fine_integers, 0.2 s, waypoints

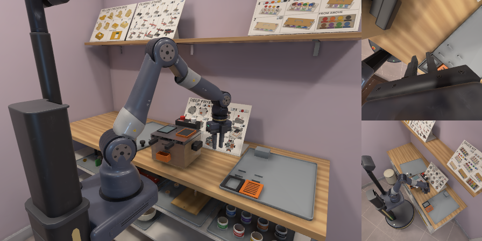R 468 -198 142, -1 1 -100, 86 -50 -1, 24. Base. Camera -376 -580 563, 78 55 -31, 57 -82 0
46821,-19829,14223,-27165,-15583,108,2424,0,0,0

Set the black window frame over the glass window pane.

46473,-24725,11269,-25080,-18961,85,2424,-5,18,0
